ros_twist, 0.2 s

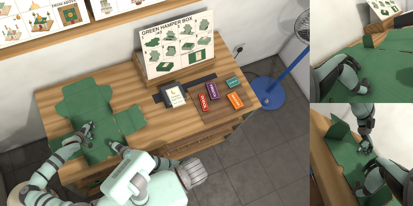R 370 5 22, 16 6 -99, 92 36 17, 19, tips 13 18 91, 14 62 92, 5 36 63. L 514 75 5, -5 -44 -90, -91 39 -13, 19, tips 14 -17 91, 14 -61 91, 5 -36 62. Base. Camera -46 60 1604, 34 -21 -92, -40 -91 6

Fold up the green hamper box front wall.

right_twist: {linear: {x: 0.004, y: -0.003, z: -0.005}, angular: {x: 0.00, y: 0.00, z: 0.00}}
right_gripper: {position: 0.019}
right_thumb: {thumb_x: 0.000, thumb_y: 0.000, thumb_z: 0.000}
right_index: {index_x: 0.000, index_y: 0.000, index_z: 0.000}
right_middle: {middle_x: 0.000, middle_y: 0.000, middle_z: 0.000}
left_twist: {linear: {x: 0.000, y: 0.000, z: 0.000}, angular: {x: 0.00, y: 0.00, z: 0.00}}
left_gripper: {position: 0.023}
left_thumb: {thumb_x: 0.000, thumb_y: 0.000, thumb_z: 0.000}
left_index: {index_x: 0.000, index_y: 0.000, index_z: 0.000}
left_middle: {middle_x: 0.000, middle_y: 0.000, middle_z: 0.000}
cmd_vel: {linear: {x: 0.000, y: 0.000}, angular: {z: 0.00}}
